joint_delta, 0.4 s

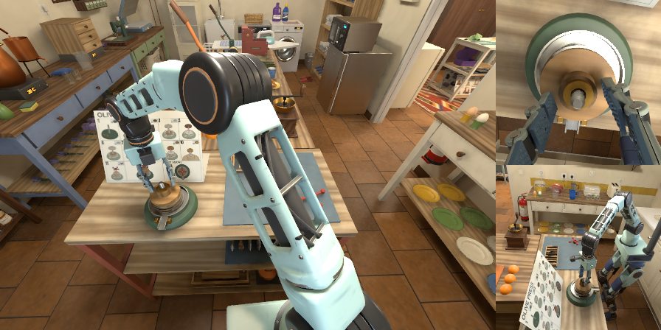R joints -29 40 19 78 -13 64 30, 468 382 145, 0 1 -100, 33 -94 -1, 58. Torso joints 398. Base. Camera 2 128 658, 72 -6 -70, -9 -100 0

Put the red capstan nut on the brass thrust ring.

R555447532536499521451500
